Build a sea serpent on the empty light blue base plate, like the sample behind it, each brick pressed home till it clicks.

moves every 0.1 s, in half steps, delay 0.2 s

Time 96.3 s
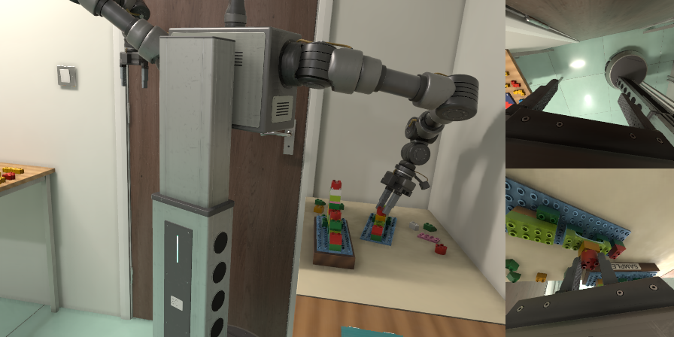C514 R611611551458590490521499402036e633513508 L382526640500600500583500444110e353444586

R498494500
R498470500502498500500
R493448507504494497506
R471446531509484492500e505470505
R442466556514470486500
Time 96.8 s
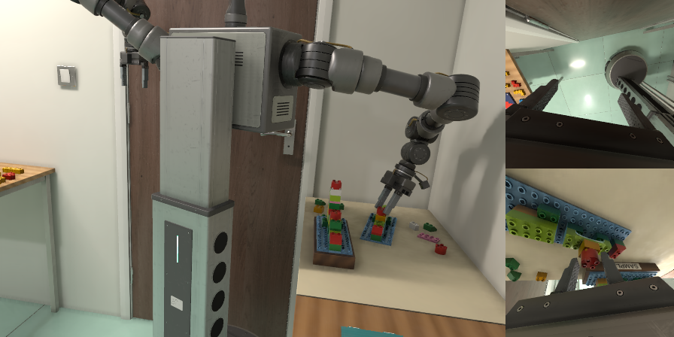C514 R610607551459591491522500402047e633511506 L382525640500600500583500444110e353444586

R423492575519460483500
R418510584519456481500
R420524584519454479500
R420528582517450477500
R420528580515450477500e473526632
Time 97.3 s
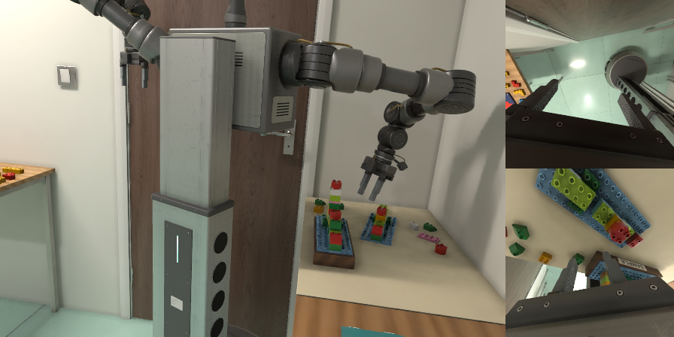C514 R596603566473596494549508413047e633512522 L382525640500600500583500444110e353444586

R420528580515452477500e460526638
R422534580513454478500e447530638
R423538577509456478500e435534636
R436538565506466485500e437532610
R449534551504478489500
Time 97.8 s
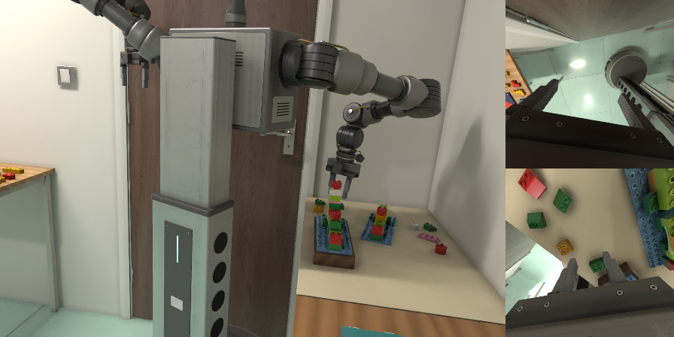C514 R574612587495600499582503443047e622519554 L382526640500600500583500444110e353444586

R474522527
R489510510502496498500
hold
hold
hold
